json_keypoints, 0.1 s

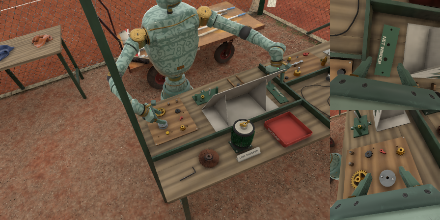R 547 -315 80, 4 65 -76, 100 -6 1, 76. L 626 438 51, 30 -6 -95, -18 -98 0, 71. Base. Camera 1354 -483 1025, -66 16 -73, 39 91 -15
{"right": {"points": [541.6, -393.0, 171.5, 499.0, -312.6, 79.7, 594.7, -318.1, 80.6]}, "left": {"points": [589.1, 445.5, 165.1, 617.4, 393.6, 51.2, 633.8, 483.2, 50.9]}, "base": [0.0, 0.0, 0.000]}

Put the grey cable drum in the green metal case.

{"right": {"points": [541.1, -394.5, 161.4, 500.0, -314.2, 69.7, 592.8, -319.5, 70.5]}, "left": {"points": [589.6, 445.5, 165.6, 617.9, 393.6, 51.6, 634.3, 483.2, 51.3]}, "base": [0.1, 0.2, 0.000]}
